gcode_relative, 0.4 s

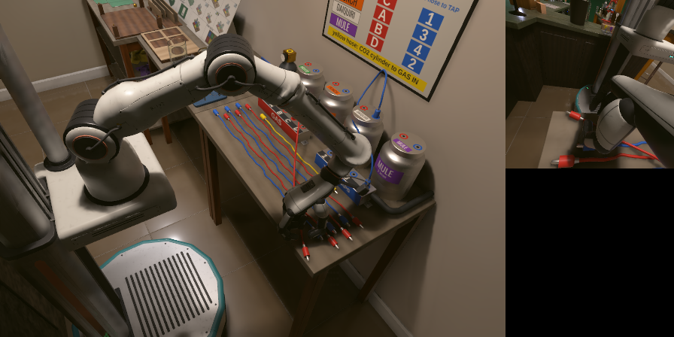R 473 -327 27, -12 -32 -94, -94 35 1, 13, tips 24 42 155, 25 91 156, 9 62 106, -14 57 94, -30 55 84. Base. Camera 69 -696 866, 36 59 -72, 87 -50 2

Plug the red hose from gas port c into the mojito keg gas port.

G91 G1 X-8.0 Y-23.8 Z-21.5
